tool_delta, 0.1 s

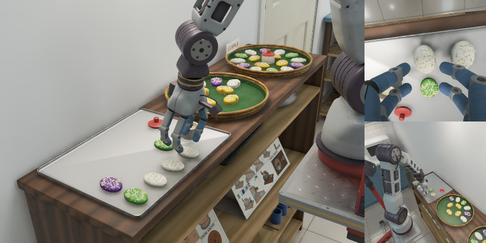R -14 499 867, -14 98 11, -63 0 -77, 44, tips 18 -30 147, 18 30 146, -18 30 146, -18 -31 147. Camera 544, -1 46 89, 100 3 0

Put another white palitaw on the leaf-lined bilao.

R500500502499500497501t500500500i500500500m500500500r500500500
